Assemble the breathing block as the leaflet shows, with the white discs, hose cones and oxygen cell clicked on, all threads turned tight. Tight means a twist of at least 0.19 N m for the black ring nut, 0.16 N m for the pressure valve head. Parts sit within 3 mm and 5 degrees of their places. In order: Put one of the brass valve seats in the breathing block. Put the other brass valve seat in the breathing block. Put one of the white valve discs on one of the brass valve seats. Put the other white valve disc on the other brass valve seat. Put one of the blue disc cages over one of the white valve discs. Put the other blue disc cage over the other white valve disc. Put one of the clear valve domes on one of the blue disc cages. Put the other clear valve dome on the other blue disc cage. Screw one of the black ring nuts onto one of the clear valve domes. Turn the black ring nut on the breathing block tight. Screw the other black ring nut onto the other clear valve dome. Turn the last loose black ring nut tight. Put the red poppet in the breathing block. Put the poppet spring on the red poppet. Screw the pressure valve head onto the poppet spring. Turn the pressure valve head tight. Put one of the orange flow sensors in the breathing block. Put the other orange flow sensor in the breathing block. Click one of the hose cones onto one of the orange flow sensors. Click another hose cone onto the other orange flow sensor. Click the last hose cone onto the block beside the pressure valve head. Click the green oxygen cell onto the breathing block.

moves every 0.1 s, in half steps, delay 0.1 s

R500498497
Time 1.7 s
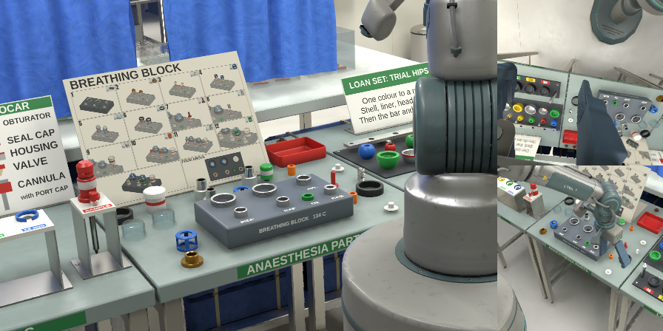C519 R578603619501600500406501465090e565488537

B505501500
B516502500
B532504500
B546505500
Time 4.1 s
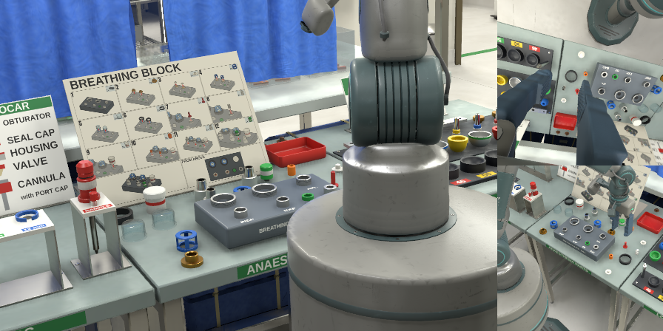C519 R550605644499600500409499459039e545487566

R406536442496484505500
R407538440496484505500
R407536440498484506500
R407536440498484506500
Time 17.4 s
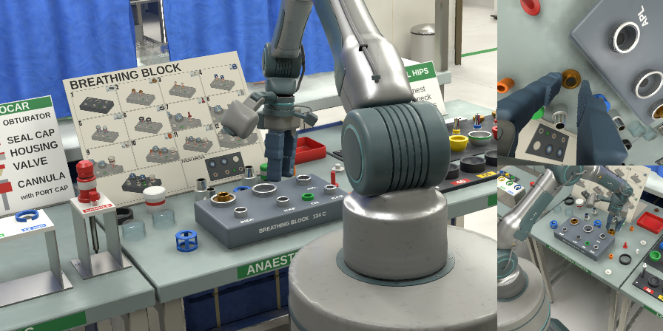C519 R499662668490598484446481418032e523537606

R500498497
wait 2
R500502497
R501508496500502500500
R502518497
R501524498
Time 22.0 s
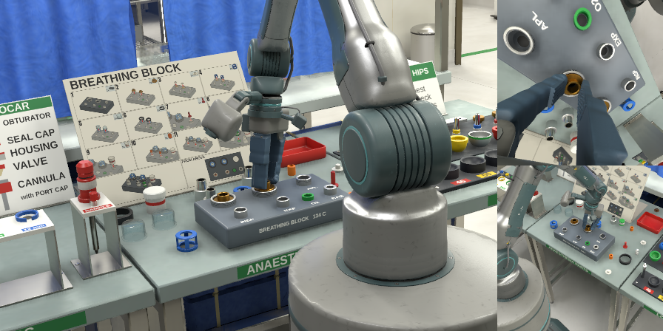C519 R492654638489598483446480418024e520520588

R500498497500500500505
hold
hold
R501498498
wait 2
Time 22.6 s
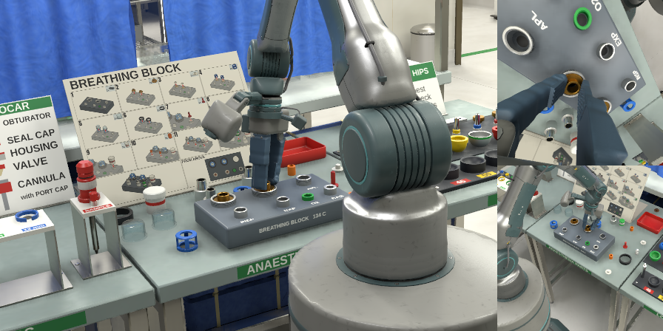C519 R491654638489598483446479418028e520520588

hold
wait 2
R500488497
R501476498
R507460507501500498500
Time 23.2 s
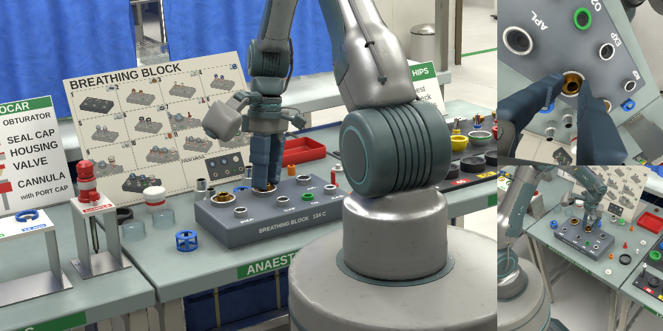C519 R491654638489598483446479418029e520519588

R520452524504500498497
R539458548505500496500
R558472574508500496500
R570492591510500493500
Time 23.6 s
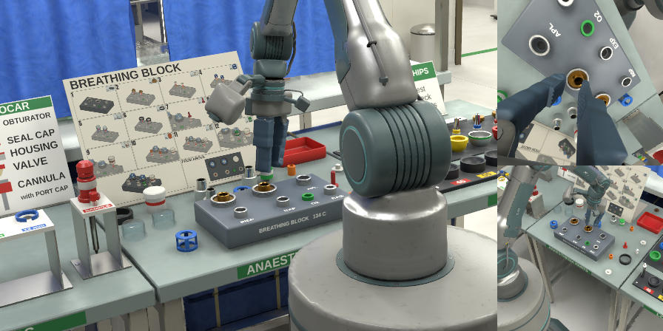C519 R494646641490598485446481418026e523517585

R576506600511500491500
R579516602511500491500
R578522604513500492500
R576528602513500492500
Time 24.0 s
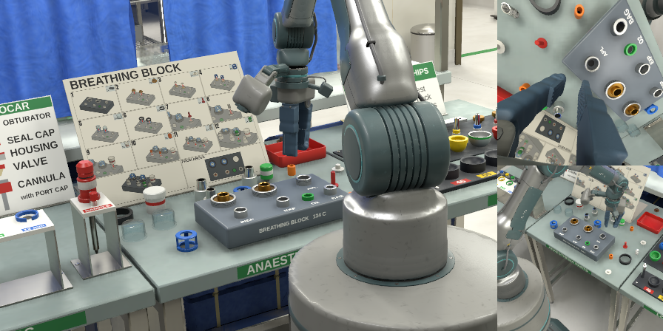C519 R511646663495600492445490417026e528523594

R576534600513500492500
R572540595513500492500
R565542584513500492500
R547544564509500494500
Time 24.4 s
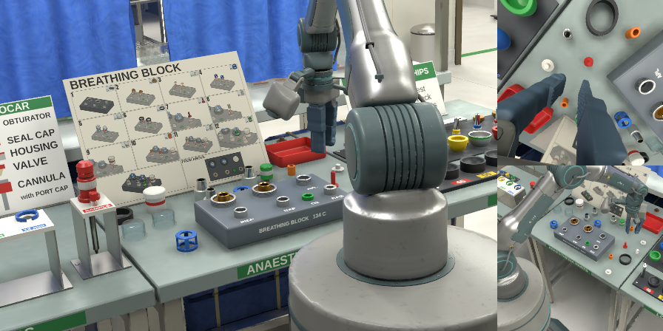C519 R527653684500600499445499417026e534534605

R529544541506500495500
R513536519
R504524505
hold
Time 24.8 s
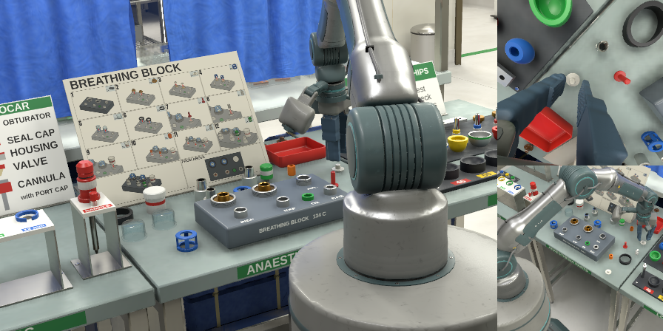C519 R534662694503600503445504417026e537544612

R498502496
hold
hold
R498500496
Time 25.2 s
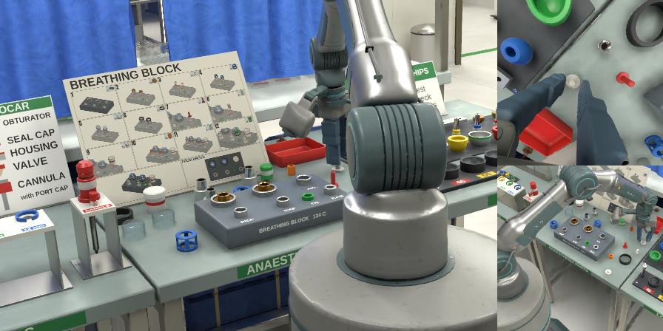C519 R534664694503600504445505417026e537545613

R498506496502500501500
R498512496
R500518497
R498520499
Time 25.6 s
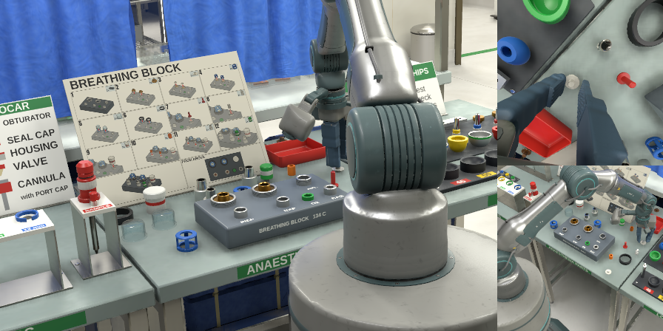C519 R534666694503600504445505417026e537545613

R498518499
R498512499
R501506498
hold
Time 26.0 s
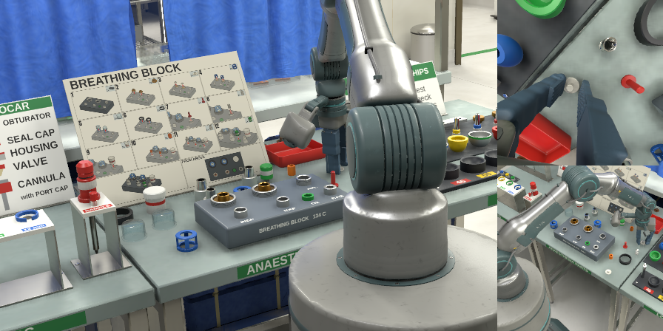C519 R534670694503600504445505417026e536548614

R501500498500500500488
R498500499
hold
hold
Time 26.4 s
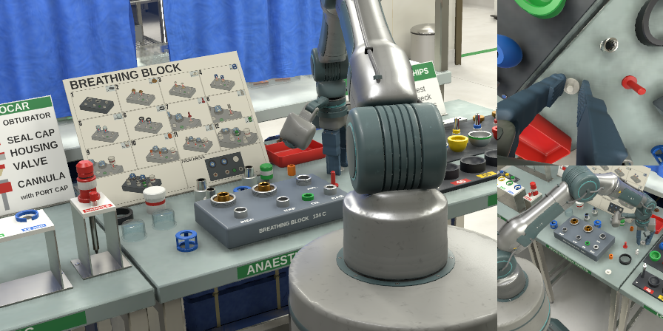C519 R534670694502600504445505417023e537548614

hold
hold
R498500499501500498493
hold
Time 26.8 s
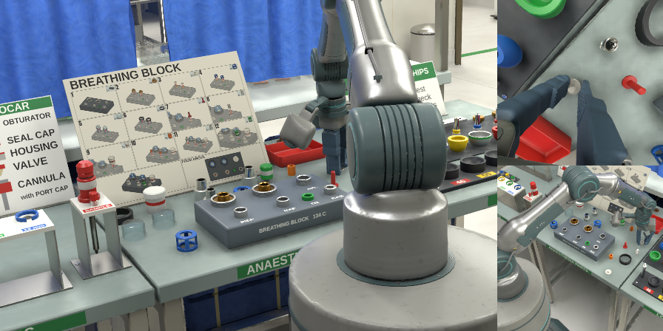C519 R534670694503600504445505417019e537548615

R498500499500500500504
hold
hold
R500500497
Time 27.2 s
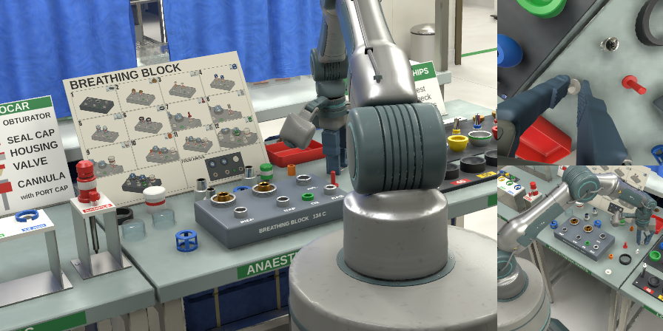C519 R534670694503600504445505417019e537549615

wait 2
R500488497
R498474496
R492452487
R483440473
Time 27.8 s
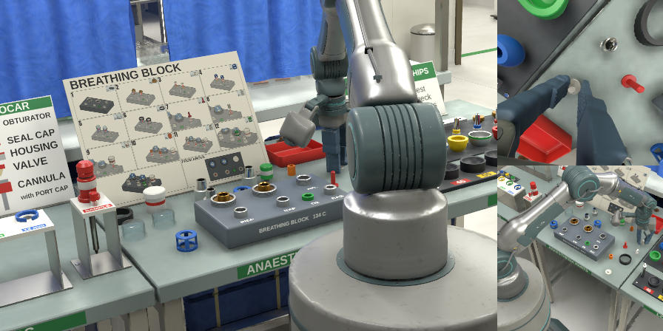C519 R534668695503600504445505417019e537547614

R463438449
R444448424
R429458404
R422464394
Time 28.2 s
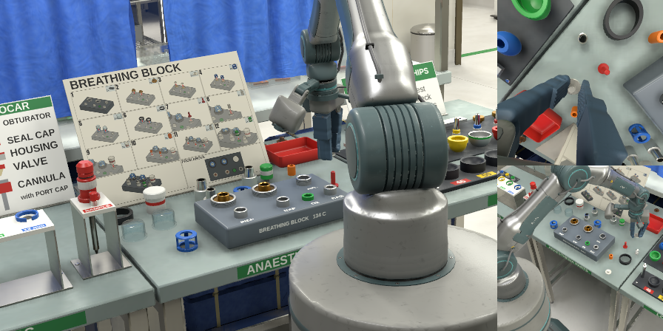C519 R527657685503600505445505417019e533535605

R419470387497500500500
R419474387
R419480387
R418486388
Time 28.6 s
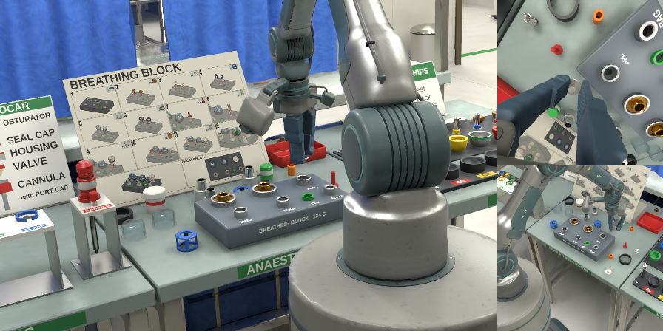C519 R510651663503600505445506417019e525521591

R424498398496500502500
R436508414
R458512442
R476510465
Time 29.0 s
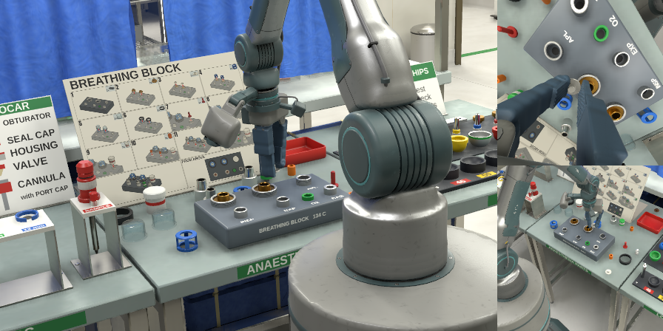C519 R495650642503600504445505417019e518515580

R491506486
hold
hold
R501498498
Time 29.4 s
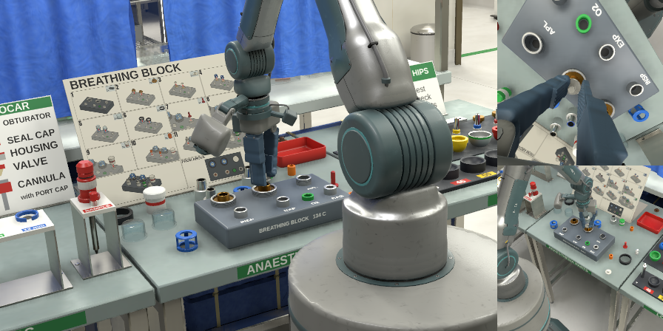C519 R491652638502600503445504417019e516514579

hold
R500500497
R500502500
R500504500
R500504500
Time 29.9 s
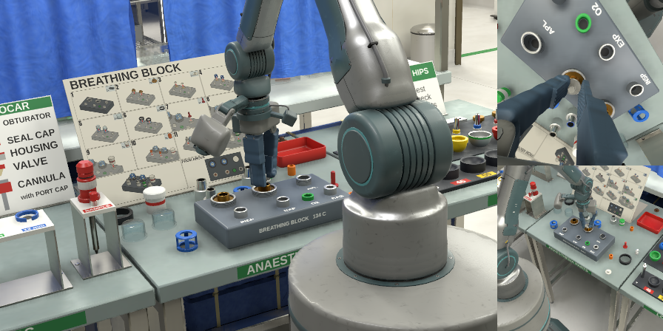C519 R491652638502600503445503417019e516515579

R501506498
R501506498
hold
R501500498502500501510
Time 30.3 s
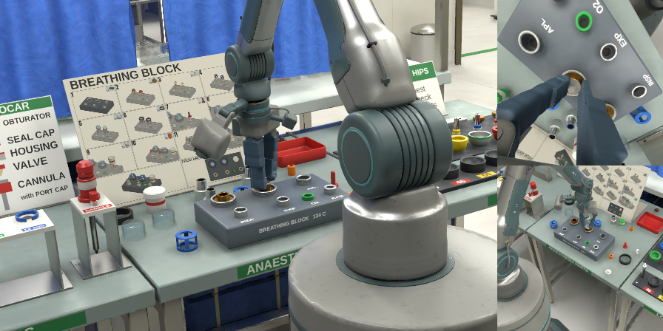C519 R491654638502600503445503417019e516515580

R501498498502500501508
R501498498
hold
hold
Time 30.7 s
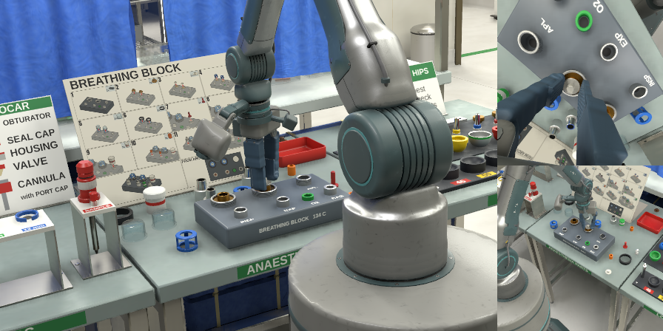C519 R491654638502600503445504417027e516515580

hold
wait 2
R500492497
R500480497
R501462496
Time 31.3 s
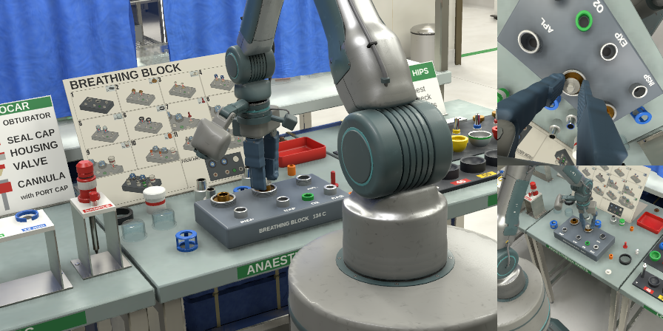C519 R491653638502600503445504417027e516515580

R502440497
R515430496
R535434496
R559452493
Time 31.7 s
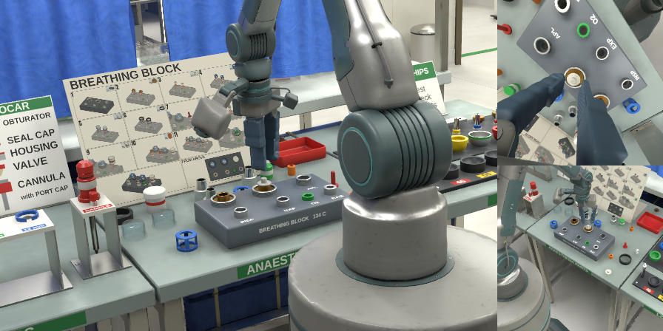C519 R493641638502600504445504417027e519510574

R581474494
R596492493
R605504492
R605510492
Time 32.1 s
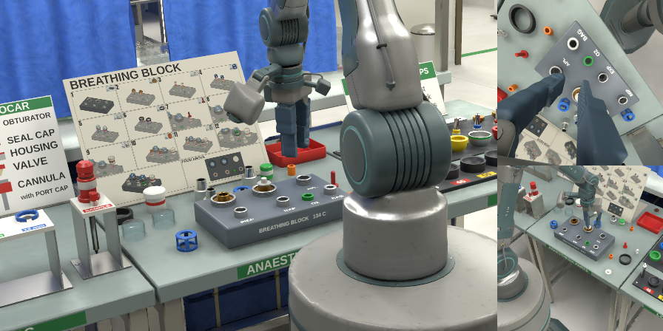C519 R510637637501600503445503417027e528506568

R605512492
R605514492502500497500
R603518491
R597530492
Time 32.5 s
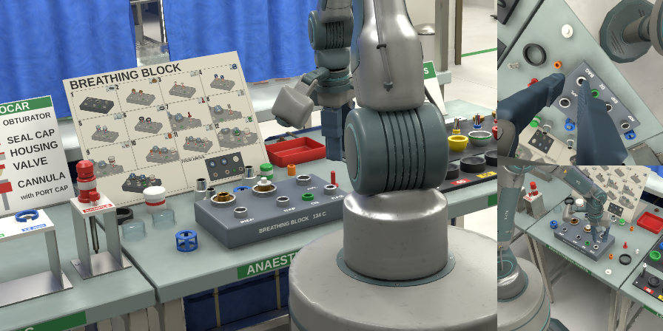C519 R532640635501600504445504417027e536505568

R592542493
R581554494
R564562494
R542566496
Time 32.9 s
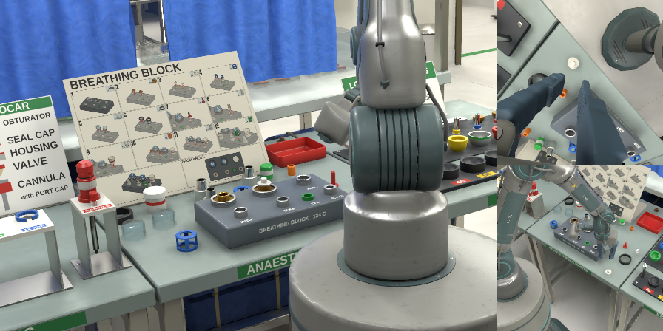C519 R550650634502600504445504417027e544507573

R522562496
R510550497
R501534498
R498518499501502498500
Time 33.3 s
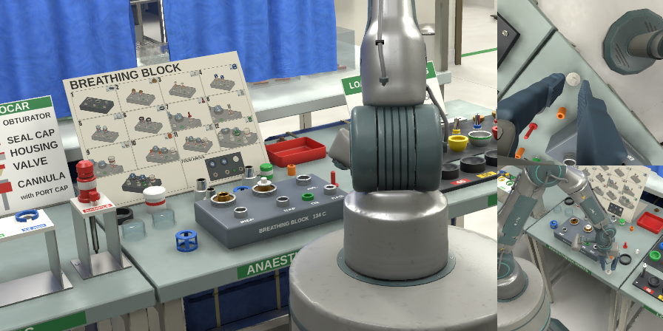C519 R555662633502600504445504416027e548514583

R500506497
hold
hold
hold
R498500499
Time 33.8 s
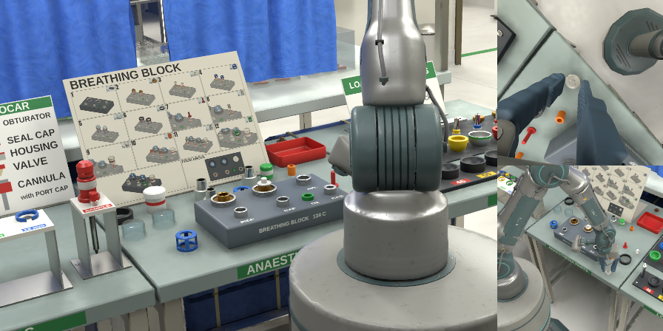C519 R555664633503600504445505417027e548515585

R500504497
R500512497
R498518496
R498520499
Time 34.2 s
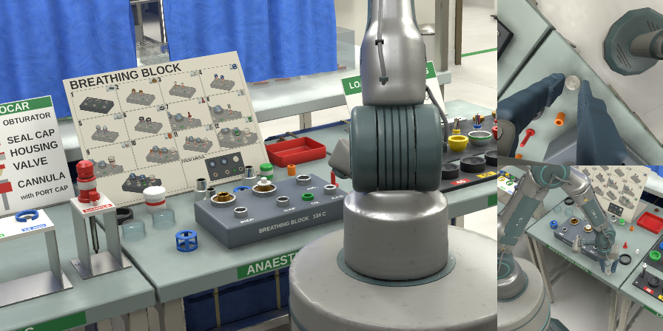C519 R555666633503600504445505417027e548516586

R498518499
R500512500
R501508498
hold
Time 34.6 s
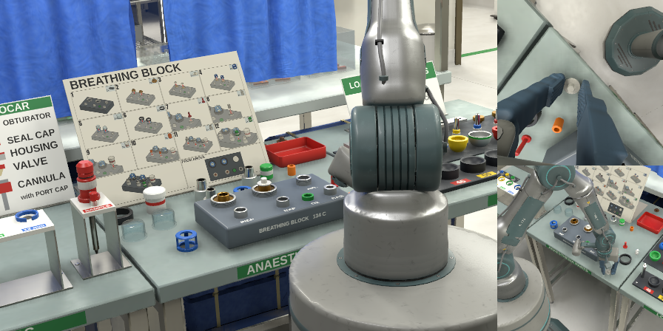C519 R555670633503600504444505417027e549518589

hold
hold
R500500497500500500486
hold
hold
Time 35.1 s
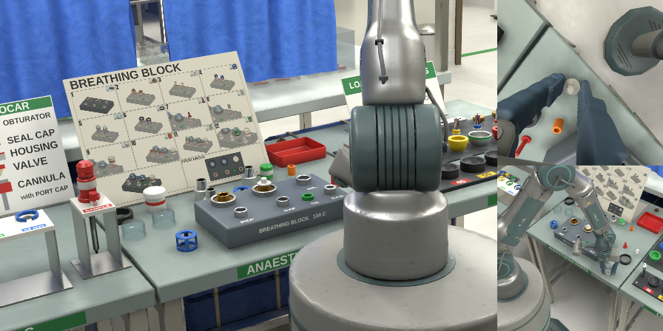C519 R555670634502600504445505417026e549519590

hold
hold
hold
R500500497501500498493
R500500497501500498504
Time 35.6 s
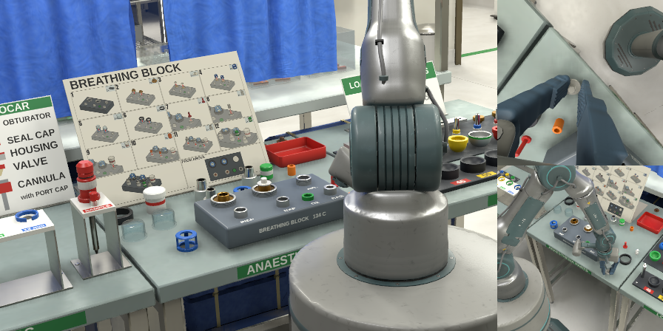C519 R555670634502600504445505417019e549519590

hold
hold
hold
hold
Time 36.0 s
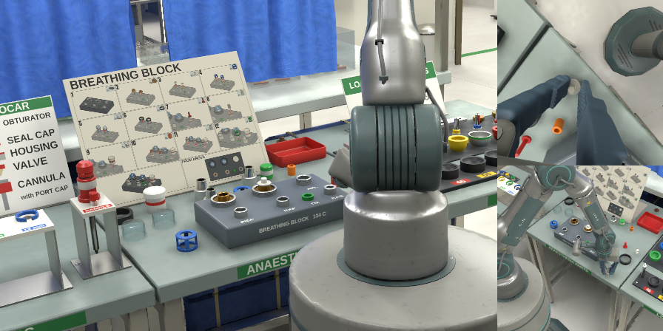C519 R555670634503600504444505417019e549519590

R500494497
R500484497
R495466496
R488446496
R472434497
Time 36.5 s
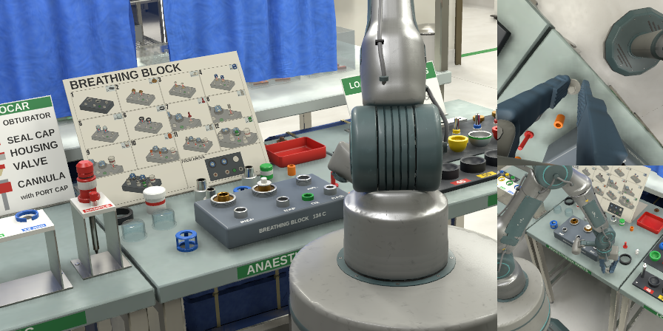C519 R555665633503600504445505417019e548517587

R452434495499500502500
R429442493
R413452491
R403464491
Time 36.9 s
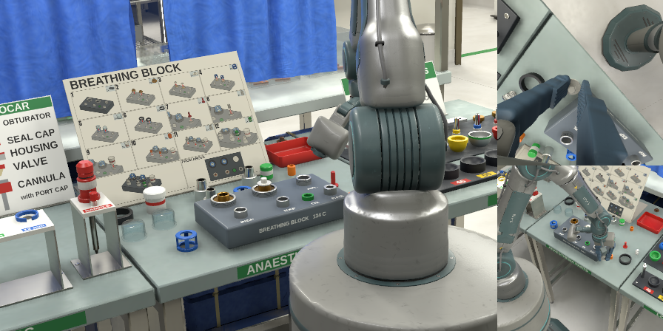C519 R543653633503600504444505417019e542510577

R397474489
R393482491
R393486491
R393486491
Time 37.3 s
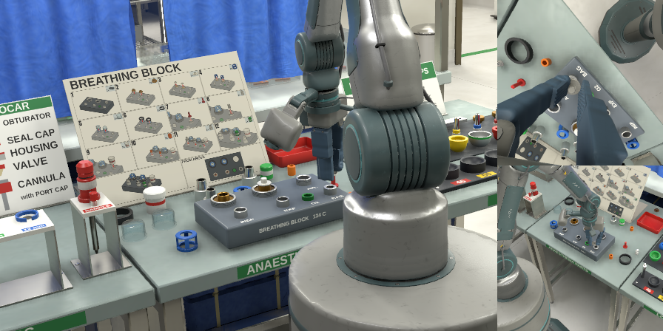C519 R522648631503600504444505417019e533507572

R394488490498498503500
R394490490
R395492491
R393498491
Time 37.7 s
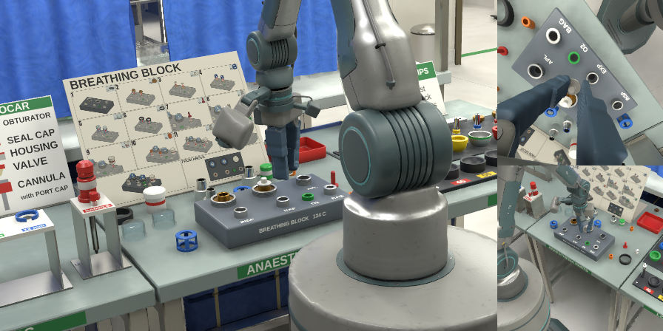C519 R502646630503600503445504417019e523508570

R394506490
R401516493
R413524494
R435524495
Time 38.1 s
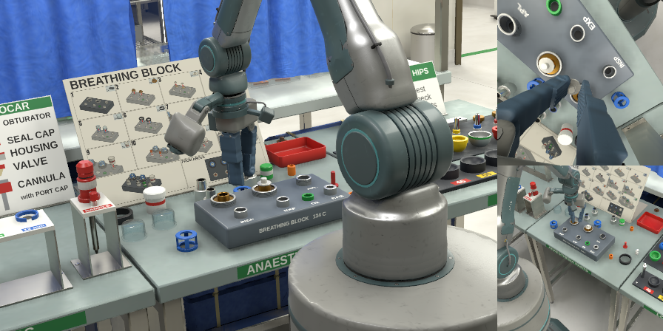C519 R481647628503600503445504417019e513511572

R461518496
R484510498
hold
hold
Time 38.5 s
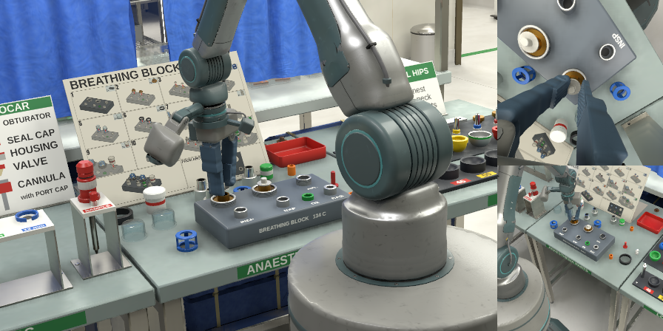C519 R471652628502600503445504417019e506515574

hold
R501498498
R500502497
R500506497
R501506498
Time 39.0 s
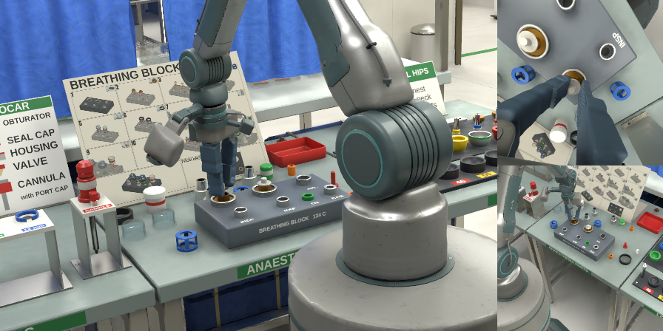C519 R470652628502600503445504417019e506515574

R503506500
R503506500
hold
R501504498
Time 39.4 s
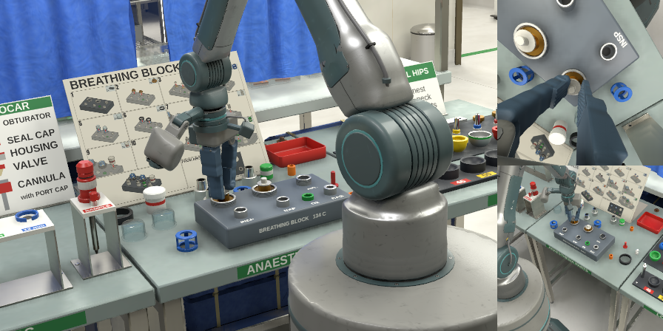C519 R470653628502600503445504417019e506516575

R501502498500500500510
R501500498499500502508
hold
R501500498500500500500
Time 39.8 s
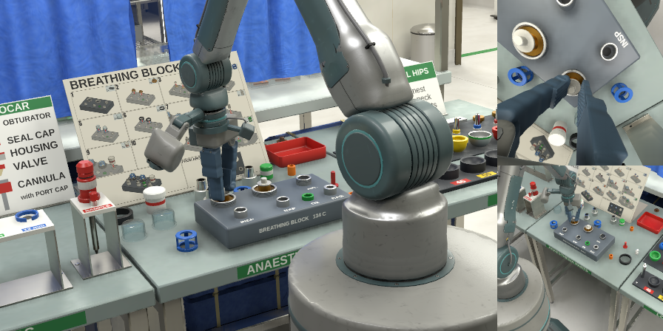C519 R470654628502600503445503417020e505516575

hold
hold
hold
hold
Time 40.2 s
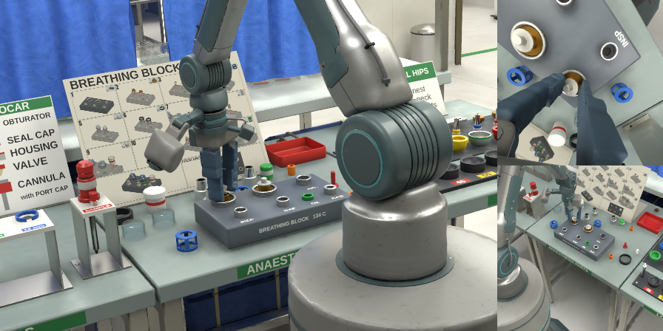C519 R470654628502600503445503417027e505516575

hold
hold
R504498498
hold
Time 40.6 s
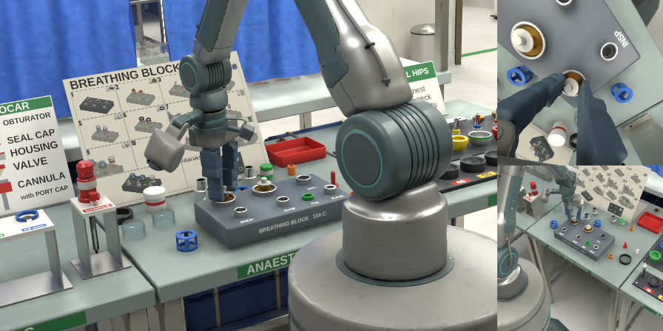C519 R470654628502600503445503417027e505516575

hold
hold
hold
R501484498
